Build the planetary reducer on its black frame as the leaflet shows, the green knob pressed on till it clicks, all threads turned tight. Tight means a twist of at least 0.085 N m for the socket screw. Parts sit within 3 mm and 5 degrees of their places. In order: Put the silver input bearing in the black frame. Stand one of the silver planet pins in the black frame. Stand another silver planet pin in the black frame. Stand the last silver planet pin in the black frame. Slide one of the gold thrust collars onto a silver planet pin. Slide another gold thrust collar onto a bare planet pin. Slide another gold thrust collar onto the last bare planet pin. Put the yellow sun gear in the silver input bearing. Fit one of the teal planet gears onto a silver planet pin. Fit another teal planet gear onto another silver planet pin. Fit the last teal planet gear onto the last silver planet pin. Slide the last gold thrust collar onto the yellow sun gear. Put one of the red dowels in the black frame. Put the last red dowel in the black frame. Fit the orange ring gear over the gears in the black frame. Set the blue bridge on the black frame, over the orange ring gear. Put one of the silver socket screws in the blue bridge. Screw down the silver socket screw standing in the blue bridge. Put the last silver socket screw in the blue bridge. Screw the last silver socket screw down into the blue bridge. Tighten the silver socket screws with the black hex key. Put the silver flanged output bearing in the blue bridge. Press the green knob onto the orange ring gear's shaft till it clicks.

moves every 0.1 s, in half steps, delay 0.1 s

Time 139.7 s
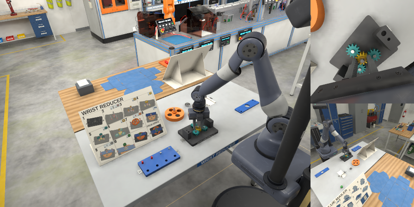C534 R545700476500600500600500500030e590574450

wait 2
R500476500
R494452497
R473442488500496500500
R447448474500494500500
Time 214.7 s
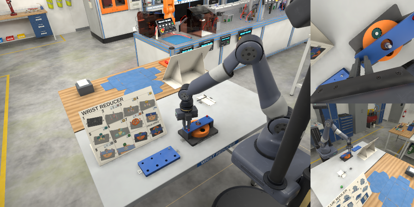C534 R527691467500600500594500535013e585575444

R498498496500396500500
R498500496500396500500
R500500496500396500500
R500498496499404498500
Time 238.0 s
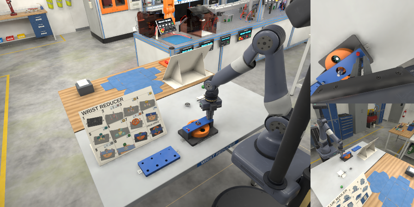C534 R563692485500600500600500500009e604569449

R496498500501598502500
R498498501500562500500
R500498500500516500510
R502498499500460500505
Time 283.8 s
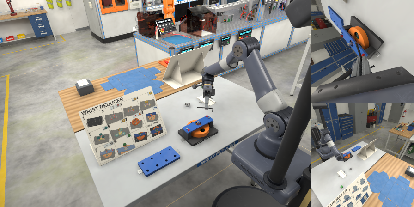C534 R559682496478559422516581557005e599590486

R474488462479514507500
R484492475487510505500
R493494488
R500496496498502501500
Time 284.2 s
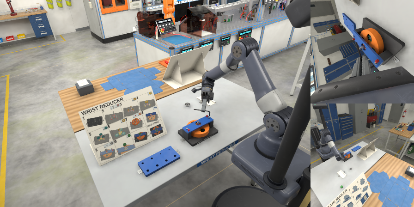C534 R553680489468547418517588544005e599590486

hold
hold
hold
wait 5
R503504501501496502504
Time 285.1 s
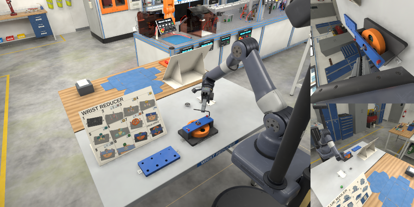C534 R553680488468546418517589543005e599590486

R504510503501494502500
R503510501
R503508496
R502506495
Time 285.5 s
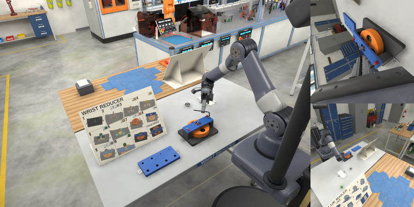C534 R554682489469547417515589544005e598592487

R500504496
hold
R499502498
R501502497
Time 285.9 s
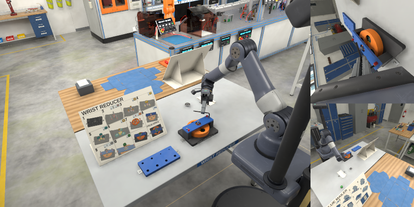C534 R553683488470547417515589544005e597592487

R501502497
hold
R502502499
hold
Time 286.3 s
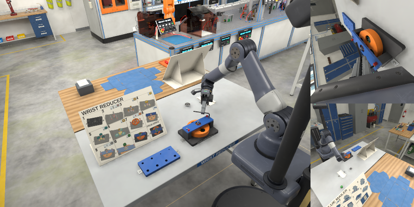C534 R553683488470547417515588544005e597593487

hold
R503500501500504500500
R502500504500510500500
R503500505500520500500
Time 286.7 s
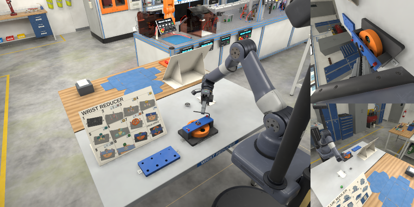C534 R553683489467546418517589543005e598592488

R504500507501526502500
R506498506503530501500
R506500506502530499500
R506500506500528500500
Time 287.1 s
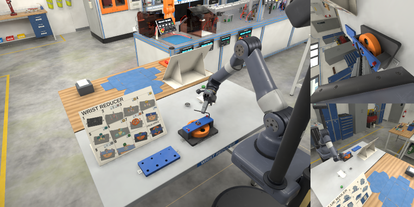C534 R554683491450547427525588539005e604589486

R506500506499524498500
R506500503499514498500
hold
R503500496499494498500
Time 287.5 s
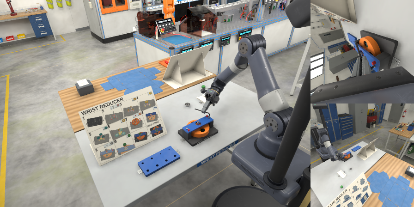C534 R554683492442546433529589536005e606587485

R502500495499486498500
R502498495499486498500
R502496495500490500500
R503492496500494500500
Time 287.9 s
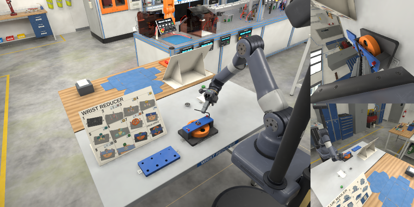C534 R554683491448547429526588538005e604588486

R503488496
R504482498
R502482499
R500488500
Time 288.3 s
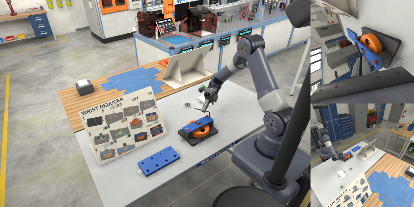C534 R554680491449547428526588538005e605587484

hold
hold
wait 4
R483496493500498500506
R459492488501496502500
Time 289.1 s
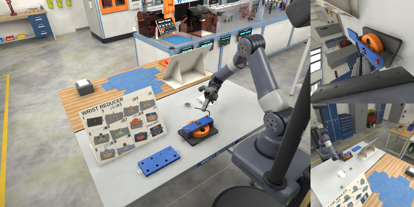C534 R553680490449546428526589539005e604587484

R435486481503492501500
R419484473503490501500
R411482467501490502500
R413480461501492502500
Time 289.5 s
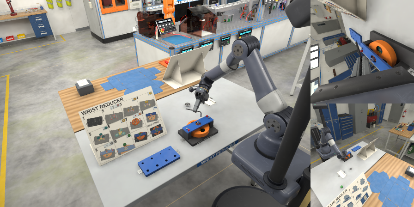C534 R536676485454547425523588541005e595588480

R420480450501492502500
R429484441502492504500
R447500440501492502500
R464516447501494502500
